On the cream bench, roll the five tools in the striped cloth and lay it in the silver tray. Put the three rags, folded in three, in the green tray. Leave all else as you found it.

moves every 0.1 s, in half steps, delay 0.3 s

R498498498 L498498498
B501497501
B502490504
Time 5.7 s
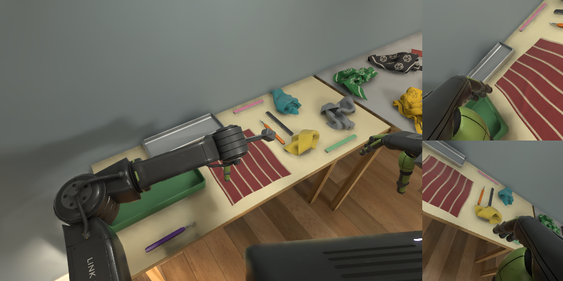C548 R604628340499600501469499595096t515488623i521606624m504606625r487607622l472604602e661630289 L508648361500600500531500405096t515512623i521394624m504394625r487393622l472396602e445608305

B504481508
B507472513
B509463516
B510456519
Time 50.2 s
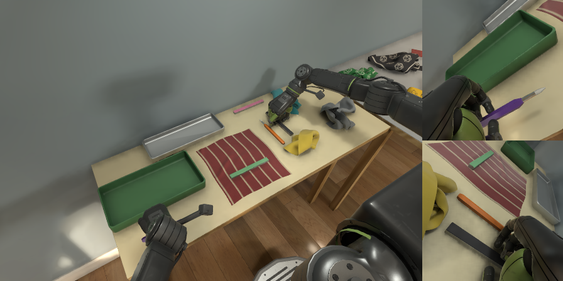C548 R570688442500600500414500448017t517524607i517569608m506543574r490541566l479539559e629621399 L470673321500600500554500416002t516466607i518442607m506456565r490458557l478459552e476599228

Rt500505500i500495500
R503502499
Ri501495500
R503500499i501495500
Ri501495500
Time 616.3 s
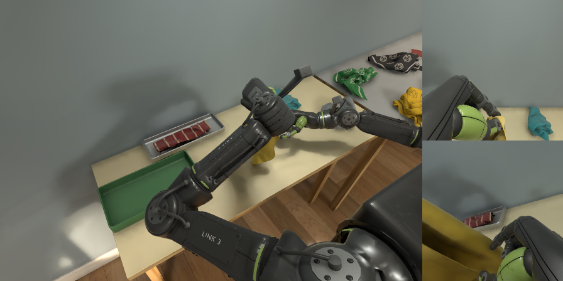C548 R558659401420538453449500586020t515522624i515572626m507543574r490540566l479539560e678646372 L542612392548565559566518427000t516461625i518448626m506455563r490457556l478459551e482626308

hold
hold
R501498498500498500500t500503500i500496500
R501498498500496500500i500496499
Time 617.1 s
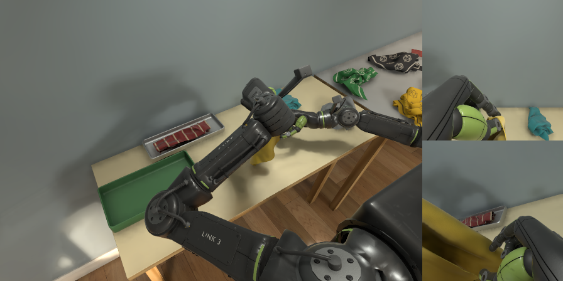C548 R558659401421538451447501585016t515525624i515568625m507543574r490540566l479539559e678646373 L542612392548565559566518427000t516461625i518448626m506455563r490457556l478459551e482626308

R503496497500490500500l500500501
R503496499500490500500
R503496499500490500500i500501500m500501500
R503494497500492500500
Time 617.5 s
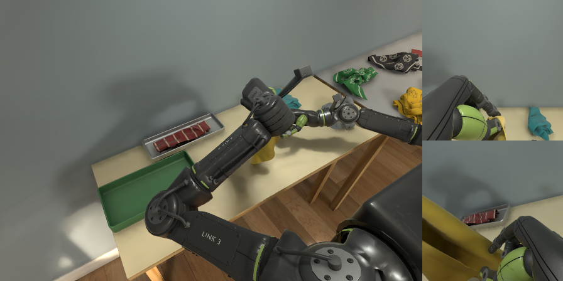C548 R559659401425538446442500582012t515527624i515566625m506543574r490540565l478539559e678645374 L542612392548565559566518427000t516461625i518448626m506455563r490457556l478459551e482626308

R503496497500492500500
R501496496499490502500
R501496496499490502500
R501496496502490501500
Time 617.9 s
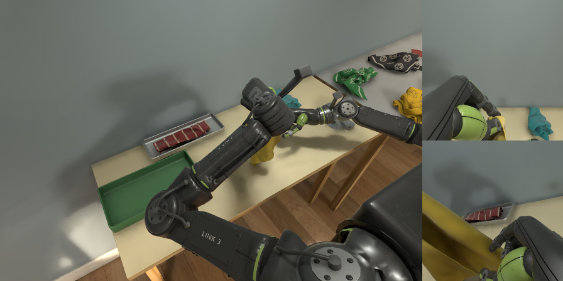C548 R560658401428538441437501577015t515526625i515568626m506544574r490540566l479539560e676646374 L542612392548565559566518427000t516461625i518448626m506455563r490457556l478459551e482626308

R501494496502490501500
R501494496500490500500
R501496498500490500500
R501496496500490500500
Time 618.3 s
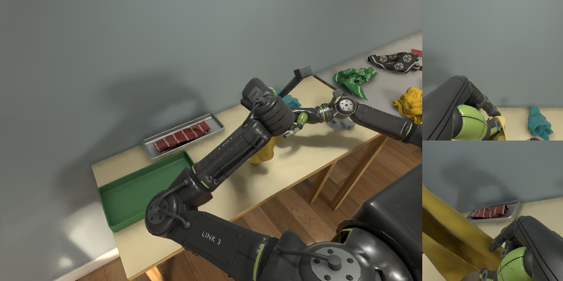C548 R560658401432537437432500573015t515526625i515568626m506544574r490540566l479539560e674647375 L542612392548565559566518427000t516461625i518448626m506455563r490457556l478459551e482626308

R501496496500490500500
R501494496500490500500
R499494496500490500500
R500494494502490501500
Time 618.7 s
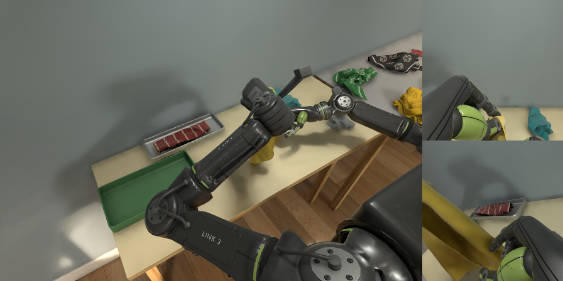C548 R561658400438537431426500567015t515526625i515568626m506544574r490540566l479539560e672647376 L542612392548565559566518427000t516461625i518448626m506455563r490457556l478459551e482626308

R500494494500490500500
R499494496500488500500
R499494496500488500500
R499494496500488500500
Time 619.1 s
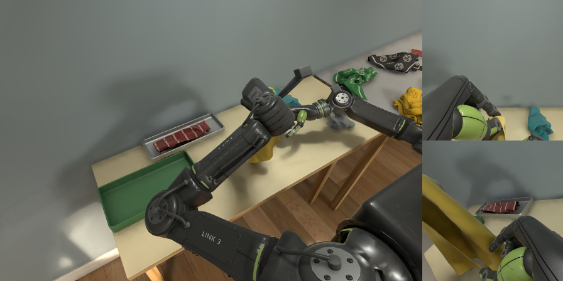C548 R561657400443537427421500562015t515526625i515568626m506544574r490540566l479539560e670648377 L542612392548565559566518427000t516461625i518448626m506455563r490457556l478459551e482626308

R497494495502488501500
R497494495502488501500
R498494493500488500500
R498494493500488500500
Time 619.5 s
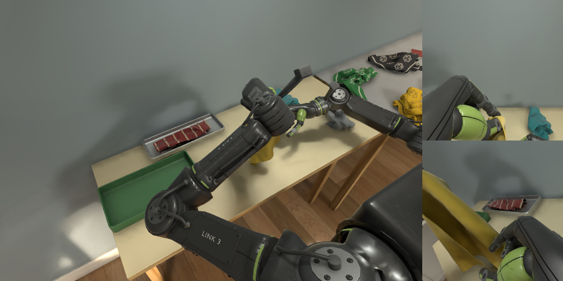C548 R561656399449537422416500555015t515526625i515568626m506544574r490540566l479539560e667647379 L542612392548565559566518427000t516461625i518448626m506455563r490457556l478459551e482626308

R498494493500488500500
R498494493501490498500
R496496492500492500500
R497496491500494500500 L501498496
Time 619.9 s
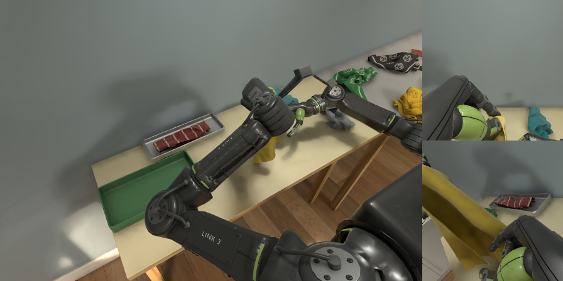C548 R561655398458537417411499546015t515526625i515568626m506544574r490540566l479539560e663647381 L542612392548565559566518427000t516461625i518448626m506455563r490457556l478459551e482626308

R499496489500494500500
R499496489
R496498486500498500500
R493498483
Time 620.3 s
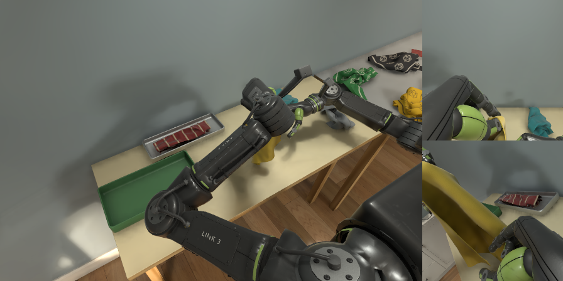C548 R560655397462537415409500541015t515526625i515568626m506544574r490540566l479539560e660647382 L542612392548565559566518427000t516461625i518448626m506455563r490457556l478459551e482626308

R491500482
R491500481
R493500483
R495500488
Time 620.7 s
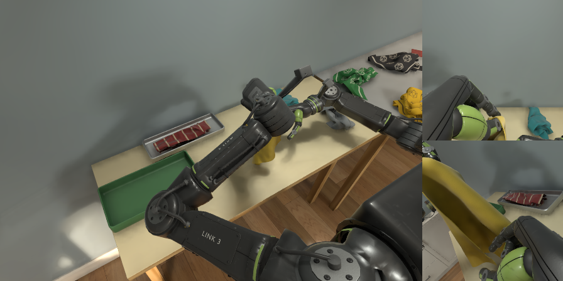C548 R560655394464537414408500539015t515526625i515568626m506544574r490540566l479539560e660647382 L542612392548565559566518427000t516461625i518448626m506455563r490457556l478459551e482626308

R496500492
hold
R501498498
hold
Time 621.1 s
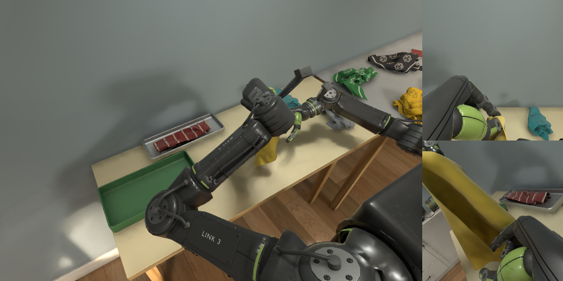C548 R558655391464537414408500539015t515526625i515568626m506544574r490540566l479539560e660648381 L542612392548565559566518427000t516461625i518448626m506455563r490457556l478459551e482626308

hold
hold
hold
hold
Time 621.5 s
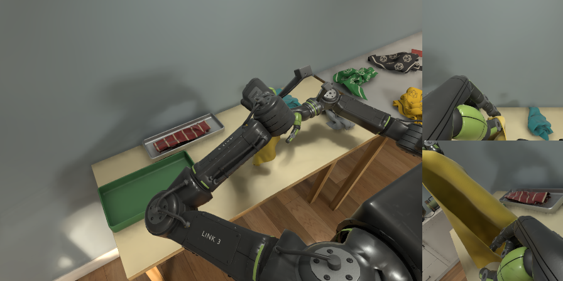C548 R558655391464537414408500539015t515526625i515568626m506544574r490540566l479539560e660648381 L542612392548565559566518427000t516461625i518448626m506455563r490457556l478459551e482626308

hold
hold
hold
hold
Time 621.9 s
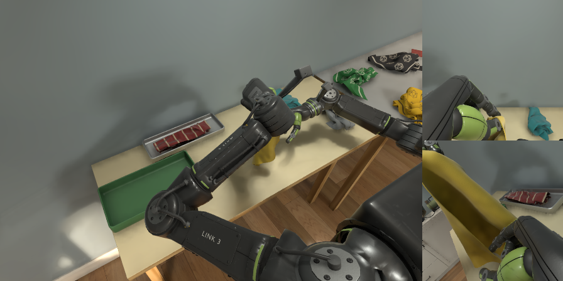C548 R558655391464537414408500539015t515526625i515568626m506544574r490540566l479539560e660648381 L542612392548565559566518427000t516461625i518448626m506455563r490457556l478459551e482626308

hold
hold
hold
hold
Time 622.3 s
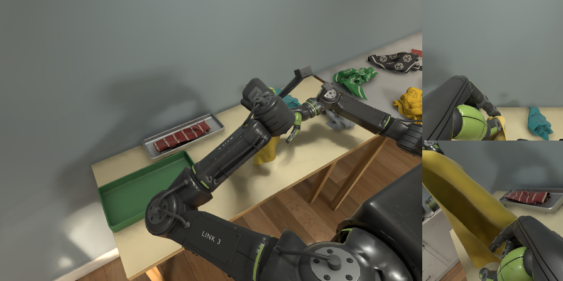C548 R558655391464537414408500539015t515526625i515568626m506544574r490540566l479539560e660648381 L542612392548565559566518427000t516461625i518448626m506455563r490457556l478459551e482626308

hold
hold
hold
Rt500507500i500494500
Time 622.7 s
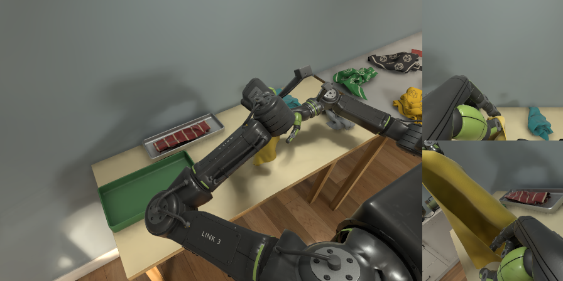C548 R558655391464537414408500539015t515526625i515568626m506544574r490540566l479539560e660648381 L542612392548565559566518427000t516461625i518448626m506455563r490457556l478459551e482626308

hold
Rt500507500i500493500
Rt500506500i500493500
Rt500506500i501493500
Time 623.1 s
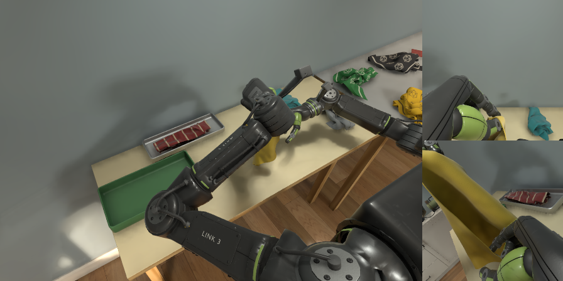C548 R558655391464537414408500539011t515529625i515565626m506544574r490540566l479539560e660648381 L542612392548565559566518427000t516461625i518448626m506455563r490457556l478459551e482626308

Rt500506500i501493500
Rt500506499i501493499
Rt500506500i501493499
Rt500507499i501493498
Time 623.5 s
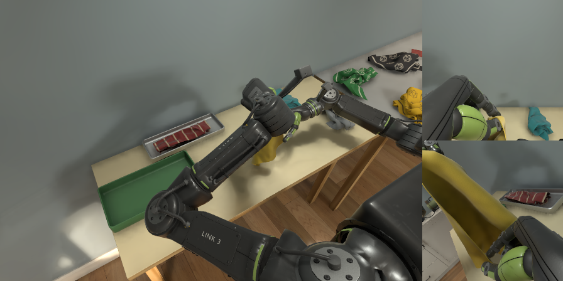C548 R558655391464537414408500539000t515536625i516557626m506544574r490540566l479539560e660648381 L542612392548565559566518427000t516461625i518448626m506455563r490457556l478459551e482626308

Rt500508499
Rt500505498i501495498
Rt501509497i502490497m500500499r500500499l500500499
Rt501513495i502485495m500500497r500500497l501500497
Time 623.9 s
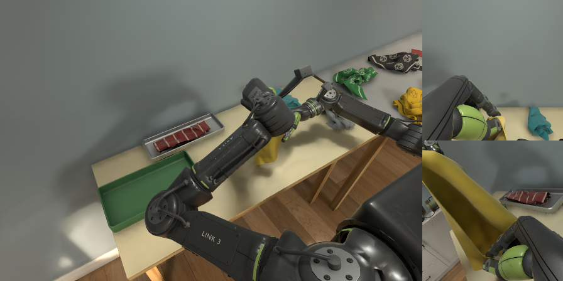C548 R558655391464537414408500539000t515539626i516555626m506544574r490540566l479539560e660648381 L542612392548565559566518427000t516461625i518448626m506455563r490457556l478459551e482626308

Rt501515495i502484495
Rm500500497r500500497l501501497
Rm500500497r500500497l501500498
Ri503485495m500500497l500500498
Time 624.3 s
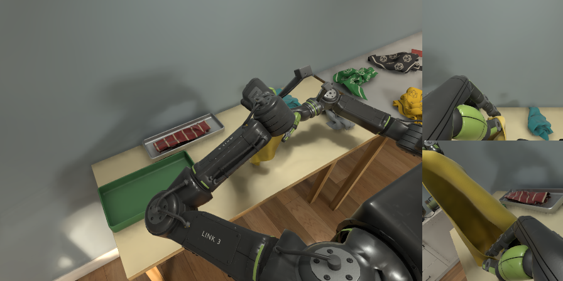C548 R558655391464537414408500539000t515539625i516554626m506544573r490540565l479539558e660648381 L542612392548565559566518427000t516461625i518448626m506455563r490457556l478459551e482626308

Rm500500497r500500497l500500498
Rm500500497l500500498
Rm500500497r500501497l500501498
Rm500500497l500501498
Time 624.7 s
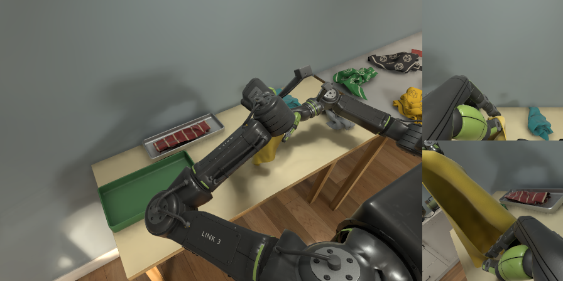C548 R558655391464537414408500539000t515538626i517553626m506544569r490540561l479539555e660648381 L542612392548565559566518427000t516461625i518448626m506455563r490457556l478459551e482626308

Rm500500497r500501498
Rm500501498r500501498l500501499
Rm500501498l500501499
Rr500501499
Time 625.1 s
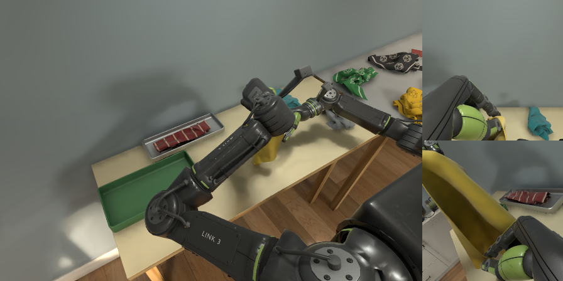C548 R558655391464537414408500539000t516538626i518552626m506544565r490541558l478541552e660648381 L542612392548565559566518427000t516461625i518448626m506455563r490457556l478459551e482626308

Rr499502499
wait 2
R503496499503502499500 L497498497
R504494501504504499500 L495498496499498502500
R507492504504506499500e516490503 L493498496
R509490505504510499500 L493496496497500503500
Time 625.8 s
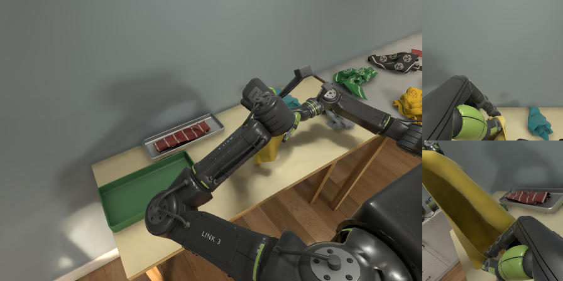C548 R558655391464537414408500539000t516538626i518552626m506545562r490543556l478542551e660648381 L542612392548565559566518427000t516461625i518448626m506455563r490457556l478459551e482626308

R510488507507512498500 L489496494496500505500
R512486508509514497500 L485496493496500507500e491484495
R513484511509516497500 L484498491496500507500e490482493
R511480512512518495500 L482498492496500507500e488484490
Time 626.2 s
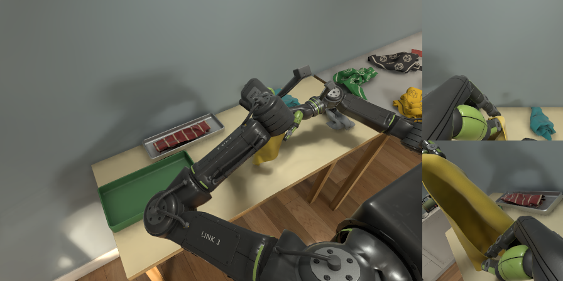C548 R559654392460540418410499543000t515538626i518552626m506545562r490543556l478542551e664647381 L541612392547566559566518427000t516461625i518448626m506455563r490457556l478459551e481625308

R509478511512518495500t501517494 L480498491496500507500
R507478511512518495500 L478496491495500509500
R504478508513518493500 L478496491495500509500
R500476506514518494500 L478498491496500507500
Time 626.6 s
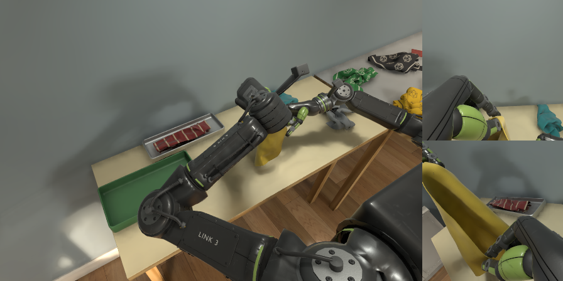C548 R562651395452547426416498554000t515538626i518552626m506545562r490543556l478542551e670643381 L538612390543571556565519426000t516461625i518448626m506455563r490457556l478459551e479622306

R496476505514516494500 L476498490496500507500
R494476505513516493500 L476498490495500509500
R492474506513516492500 L474498490495500509500
R491472503513516492500 L474500490496500507500
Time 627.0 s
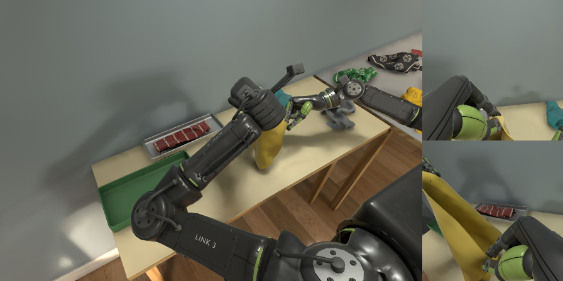C548 R562647398446555437422496563000t515538626i519552626m506545562r490543556l478542551e676637382 L533612389539575554564520426000t516461625i518448626m506455563r490457556l478459551e477619304

R489470503513516492500 L473500492496500507500
R486470504516516490500 L473500492495500509500
R484468503516516490500 L472500489495500509500
R483468501514516490500 L470502488495500509500
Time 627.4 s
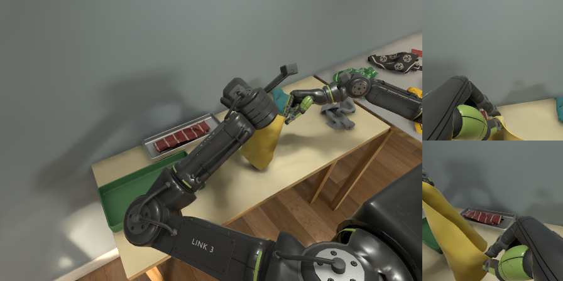C548 R560642400441565451431492572000t515538626i519552626m506545562r490543556l478542551e676633384 L527612387534579551563521425000t516461625i518448626m506455563r490457556l478459551e475617300

R481466500514516490500 L470502488496500507500
R480466502516514490500 L470502488496500507500
R481466500516514490500 L471502487495500509500
R481466500514514490500 L471502487495500509500
